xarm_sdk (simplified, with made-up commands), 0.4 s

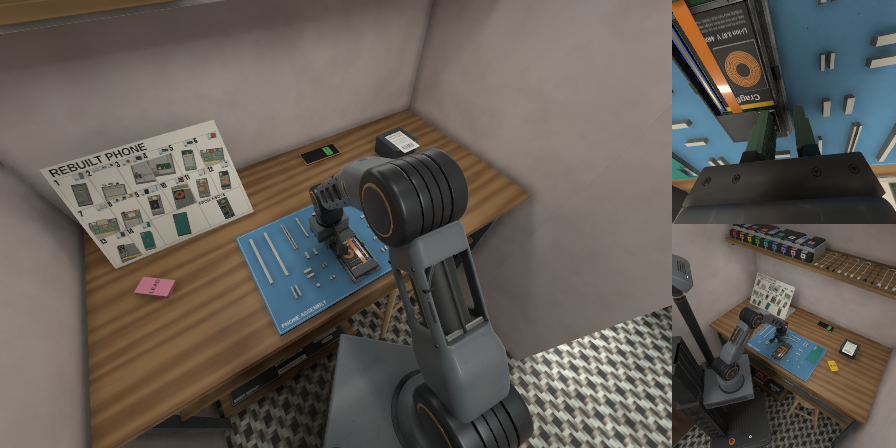R 443 269 43, 1 -1 -100, -65 76 -2, 24. Base. Head 10 53. Camera 12 178 696, 60 10 -80, 17 -99 0
arm.set_servo_cartesian([443.4, 268.9, 43.1, -179.0, 0.1, -139.3])
arm.set_gripper_position(218)
base.move(0.0, 0.0, 0.0)
head.move(9.6, 52.7)

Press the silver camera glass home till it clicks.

arm.set_servo_cartesian([443.5, 269.0, 45.3, -179.7, -0.1, -139.3])
